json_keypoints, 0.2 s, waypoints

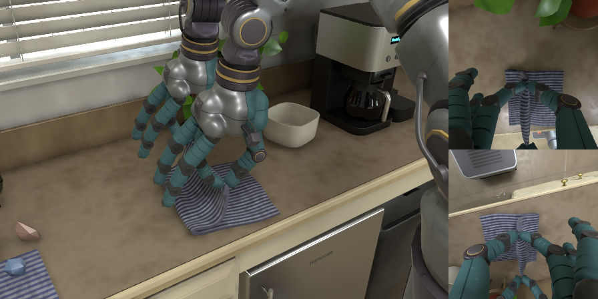R 572 180 1020, 12 8 -99, 20 97 10, 1, tips 0 -28 230, 37 124 232, 0 1 231, -37 124 232. L 780 140 1021, 20 4 -98, -20 -98 -7, 1, tips 0 25 230, 37 -125 232, 0 -3 233, -37 -125 232. Camera -123 630 1572, 72 -48 -50, -55 -84 1
{"right": {"points": [556.6, 170.9, 1138.3, 569.4, 170.1, 1018.5, 573.7, 190.8, 1020.7], "thumb": [0.0, -28.1, 229.9], "index": [36.8, 124.2, 232.4], "middle": [0.0, 1.4, 231.3], "ring": [-36.8, 124.1, 231.9]}, "left": {"points": [756.8, 135.5, 1139.0, 778.4, 129.7, 1020.6, 782.5, 149.7, 1022.2], "thumb": [0.0, 25.4, 230.5], "index": [36.8, -124.7, 231.9], "middle": [0.0, -3.4, 232.9], "ring": [-36.8, -124.7, 231.9]}}

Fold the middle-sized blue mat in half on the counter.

{"right": {"points": [555.4, 129.7, 1112.8, 563.8, 131.1, 992.7, 567.9, 150.6, 994.9], "thumb": [0.0, -11.1, 223.9], "index": [36.9, 124.7, 232.1], "middle": [0.0, -23.0, 217.6], "ring": [-36.9, 124.6, 232.1]}, "left": {"points": [749.4, 98.2, 1113.0, 771.2, 91.8, 994.7, 775.2, 111.4, 996.1], "thumb": [0.0, 5.7, 222.4], "index": [36.9, -124.3, 232.1], "middle": [0.0, 25.4, 216.5], "ring": [-36.9, -124.3, 232.1]}}
